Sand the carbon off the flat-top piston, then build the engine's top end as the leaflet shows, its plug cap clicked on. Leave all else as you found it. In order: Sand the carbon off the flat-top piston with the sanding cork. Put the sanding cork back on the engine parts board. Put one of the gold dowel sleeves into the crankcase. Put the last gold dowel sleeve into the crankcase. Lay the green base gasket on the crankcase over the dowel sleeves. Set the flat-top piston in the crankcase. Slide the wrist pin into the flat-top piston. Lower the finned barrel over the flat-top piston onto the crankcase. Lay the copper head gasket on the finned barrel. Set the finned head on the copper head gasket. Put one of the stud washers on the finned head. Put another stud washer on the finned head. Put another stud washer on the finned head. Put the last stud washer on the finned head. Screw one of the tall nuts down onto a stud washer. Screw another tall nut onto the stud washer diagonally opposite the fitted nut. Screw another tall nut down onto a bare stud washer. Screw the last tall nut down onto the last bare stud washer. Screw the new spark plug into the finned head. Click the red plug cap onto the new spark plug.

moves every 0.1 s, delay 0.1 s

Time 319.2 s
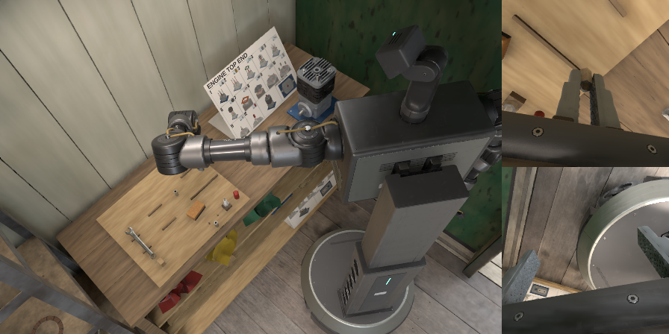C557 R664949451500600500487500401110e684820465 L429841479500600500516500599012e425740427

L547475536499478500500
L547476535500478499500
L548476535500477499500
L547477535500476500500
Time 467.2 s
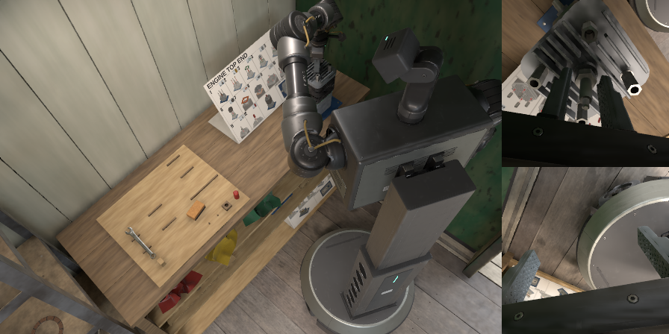C557 R657948462500600500502500400110e675820480 L541805558500600500503500400030e513714505

L499500500500438500500
L499500500500438500500
L500500499500438500500e497507501
L500500499500439500500e498502500
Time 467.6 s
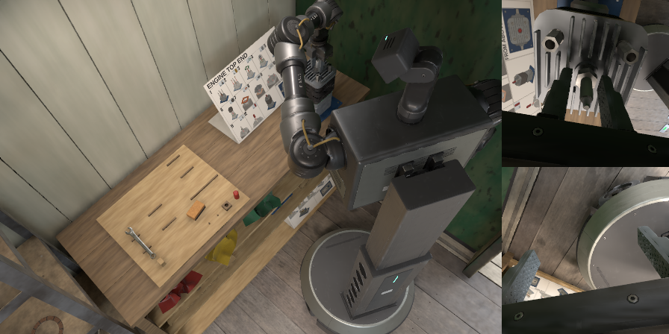C557 R657948462500600500502500400110e675820480 L541805558500600500579500438030e511719506

L500500500500439500500e500500500
L500500500500439500500e501500500
L500500500500439500500e501500500
L500500500500438500500e500501500
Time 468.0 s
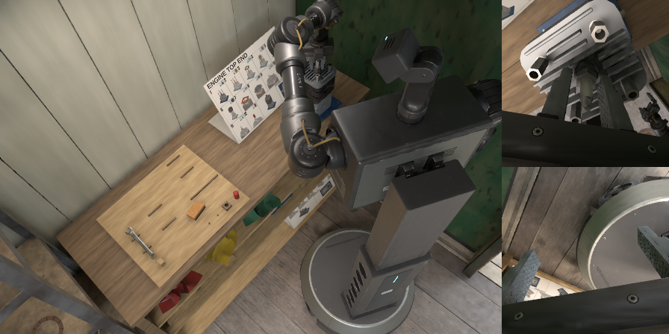C557 R657948462500600500502500400110e675820480 L541805558500600500600500509030e511718506

L500499500500438500500e500499500
L500500500500438500500e500500500
L500500500500438500500e501500500
L500500499500438500500e501499500
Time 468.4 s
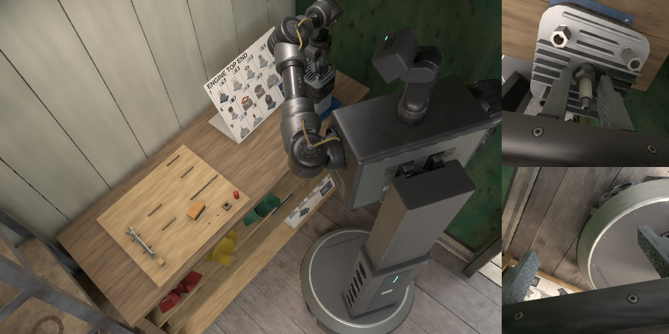C557 R657948462500600500502500400110e675820480 L541805558500600500548500588030e511719506

L500499500500438500500e500500500
L500500500500439500500e499502500
L500500500500438500500e500501500
L500500500500438500500e500497499
